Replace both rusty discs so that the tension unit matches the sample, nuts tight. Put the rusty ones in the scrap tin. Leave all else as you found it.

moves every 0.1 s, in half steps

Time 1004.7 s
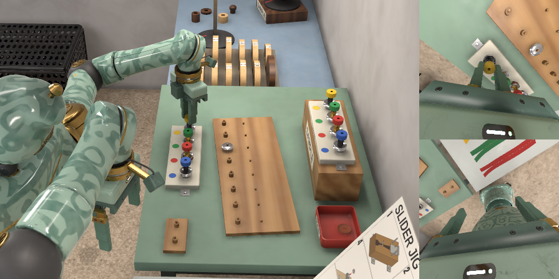C537 R459698445500600501467501406110e441645375 L488738581500600500544500410024e420709589

L500500500500614500500e497500501
L500500500500616500500e497498501
L500500500498614499500
L500500500498614499500e500504500
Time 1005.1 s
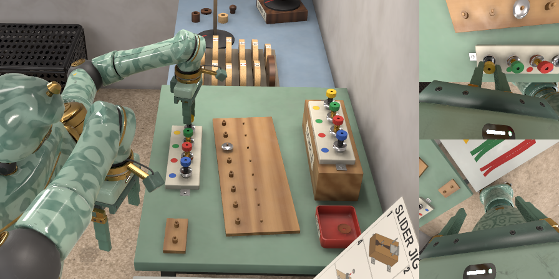C537 R459698445500600501467501406110e441645375 L488738581500600500463500407024e420709589

L500500500498614499500e497496501
L501500498500616500500e497496501
L499500497500616500500e500502500
L499500497498616499500e503504499
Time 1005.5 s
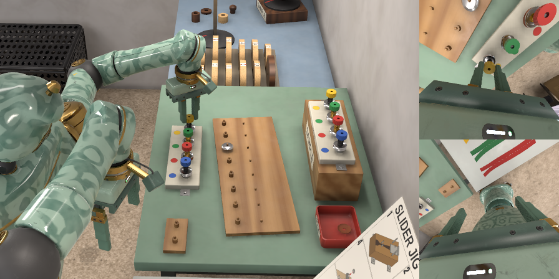C537 R459698446500600501467501406110e441645375 L488738582501600500407501464024e420709589

L499500497498616499500e500500500
L499500497498616499500e497496501
L498500499500616500500e500498500
L498500499500616500500e500502500
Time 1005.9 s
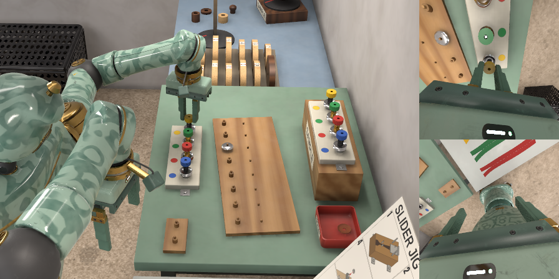C537 R459698446500600501467501406110e441645375 L488738581501600500411500545024e420709589

L498500499498614499500e498504499
L498500499500614500500e500500500
L498500499500616500500e502496501
L498500499500614500500e500500500
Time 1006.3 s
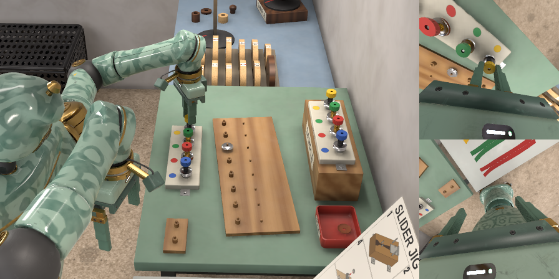C537 R459698445500600501467501406110e441645375 L488738581501600500473500596024e420709589

L498500499500616500500e503504499
L498500499500616500500e500502500
L498500499500616500500
L497500501500610500500
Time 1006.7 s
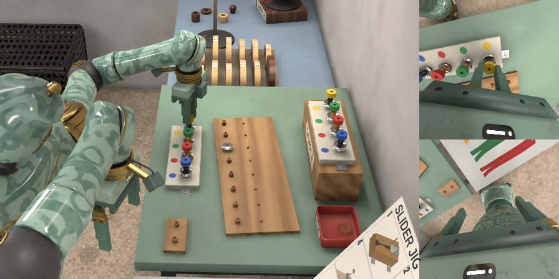C537 R459698445500600501467501406110e441645375 L488738581501600500553499585024e420710589

L497500501500578500500e505508498
L499500502500542500500
L499500502500516500500
hold
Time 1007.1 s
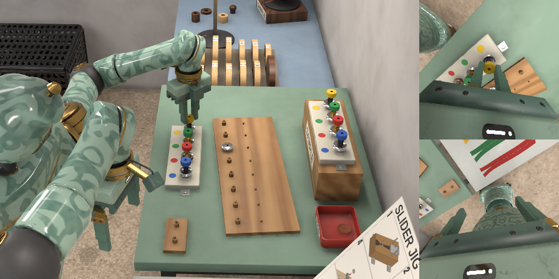C537 R459698445500600501467501406110e441645375 L488738581501600500581499559024e421712589

L499500502500500500500
hold
L499500502500492500510
L499500502500452500509
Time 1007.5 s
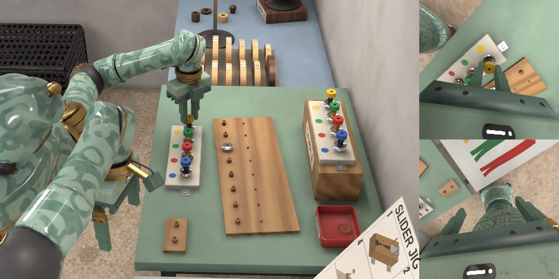C537 R459698445500600501467501406110e441645375 L488738581501600500580499559025e421711589

L499498502500410500500
L497496501500388500500
L498498499500386500500
L500500500500386500500e492478503
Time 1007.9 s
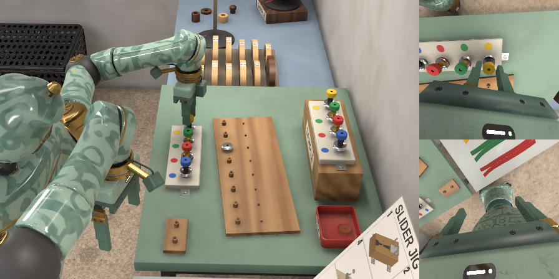C537 R459698445500600501467501406110e441645375 L488738581501600500521500598033e418705590

L500500500500384500500e497492501
L497498501500386500500e503502499
L498498499500386500500e503502499
L500498500500384500500e500500500
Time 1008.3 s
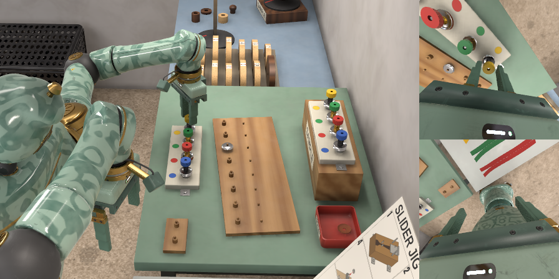C537 R459698445500600501467501406110e441645375 L488738581501600500442501581033e418704590

L498500499500386500500e500498500
L498500499500384500500e500500500
L500500500502384501500e497500501
L500498500500386500500e500500500
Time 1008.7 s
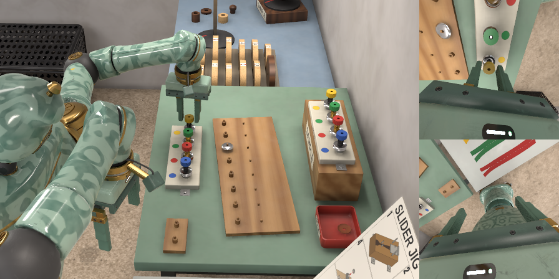C537 R459698445500600501467501406110e441645375 L488738581501600500401501511033e418704590

L498498499500386500500e500498500
L498500499499386502500e500502500
L500500500500386500500e500502500
L499500502500384500500e500500500
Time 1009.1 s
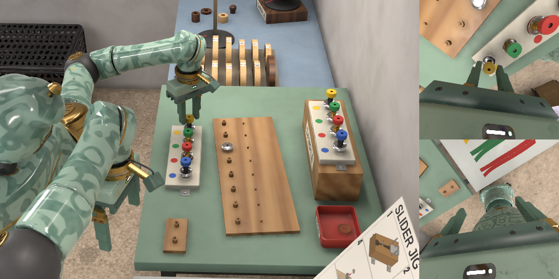C537 R459698445500600501467501406110e441645375 L488738581501600500424501435033e418704590

L497498501500384500500e500500500
L498498499500386500500e500500500
L499500497500386500500e500498500
L498500499500386500500e500502500
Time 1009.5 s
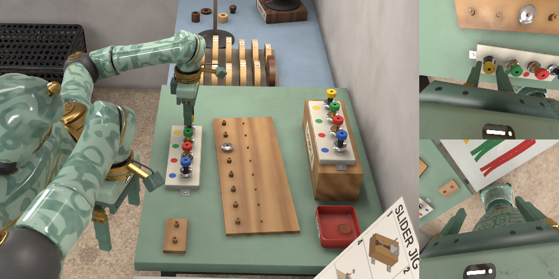C537 R459698445500600501467501406110e441645375 L488738581501600500497500400033e418704590

L500498500500386500500e500502500
L500498500500384500500e497498501
L498500499500384500500e500500500
L498500499500384500500e500502500
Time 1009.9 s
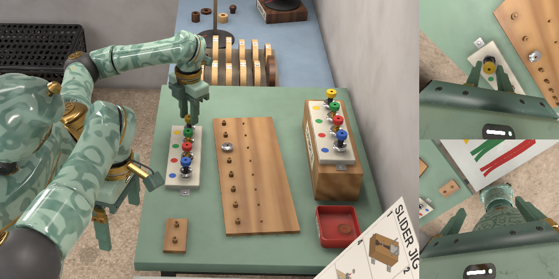C537 R459698445500600501467501406110e441645375 L488738581501600500572500431033e418704590

L498500499498392499500e496496500
L500498500498424499500
L499498502500464500477
L500498500500530500500
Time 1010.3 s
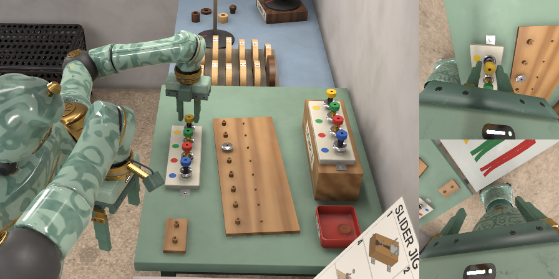C537 R459698445500600501467501406110e441645375 L488738581501600500598499479024e417702590

L498500499500584500500e508532497
L498500499500610500500
L498500499500616500500
L498500499500618500500e504520497
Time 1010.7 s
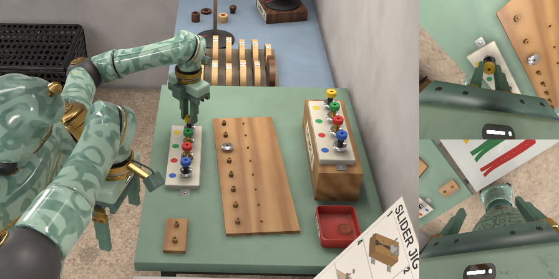C537 R459698445500600501467501406110e441645375 L488738581501600500562500421023e419708589

L498500499500614500500e503508499
L498500499500614500500e500502500
L498500499500614500500e500500500
L498500499500616500500e500500500
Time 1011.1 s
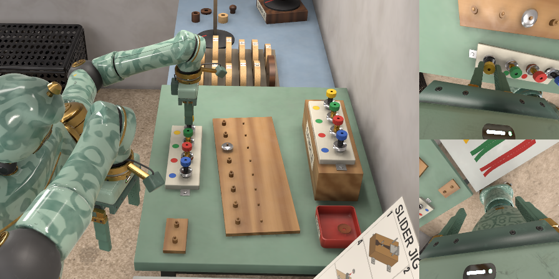C537 R459698445500600501467501406110e441645375 L488738581501600500483500401023e420709589

L498500499498614499500e500500500
L498500499498614499500e500500500
L498498499500614500500e500500500
L498498499500614500500e502496501
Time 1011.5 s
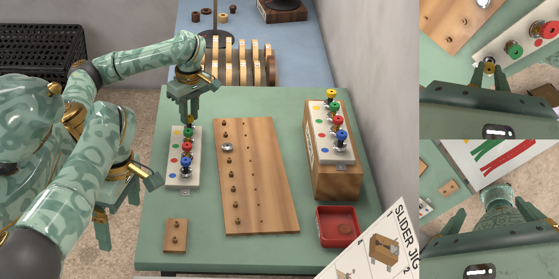C537 R459698445500600501467501406110e441645375 L488738581501600500416501446023e420710589

L498498499500616500500e500500500
L498498499498616499500e500500500
L498498499498616499500e500500500
L498498499500614500500e502496501
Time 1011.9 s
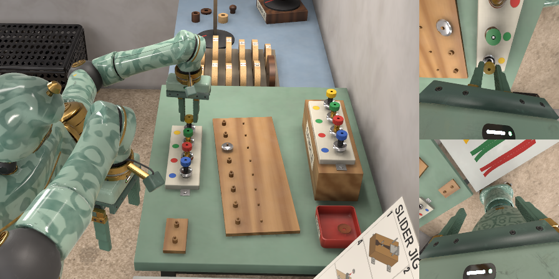C537 R459698445500600501467501406110e441645375 L488738581501600500403501526023e420710589

L500498500500614500500e502496501
L500498500500614500500e497500501
L500498500500616500500e497500501
L500498500500616500500e500502500
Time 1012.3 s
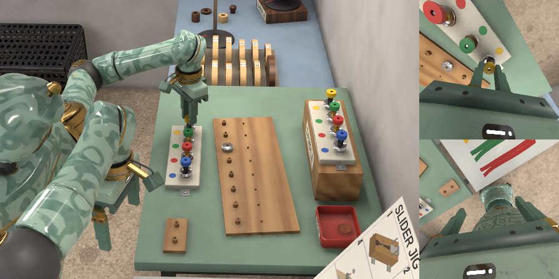C537 R459698445500600501467501406110e441645375 L488738581500600500454500589023e420709589

L500498500498614499500e500502500
L500498500498616499500e500502500
L500498500498616499500e497498501
L500498500498614499500
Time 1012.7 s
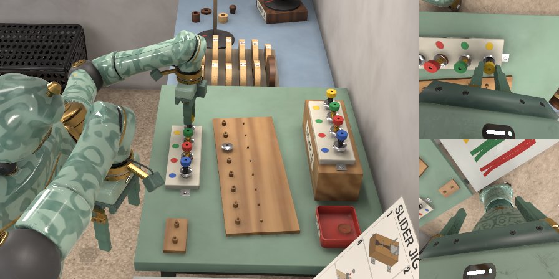C537 R459698445500600501467501406110e441645375 L488738581500600500534500594023e420709589

L500498500498608499500
L500498500498580499500
L500498500498542499500
L500498500498516499500
